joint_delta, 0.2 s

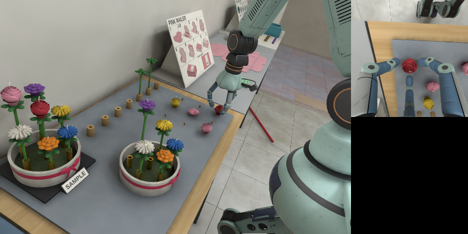R joints 32 24 127 12 21 -105, 299 -205 49, 0 -1 -100, 47 88 -1, 47, tips 0 -32 147, 27 15 147, -27 16 147. Torso joints 249. Base. Camera 186 638 512, 26 -79 -55, -89 -42 18

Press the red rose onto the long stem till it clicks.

R498522498512480497499t500502500i498499500m502499500
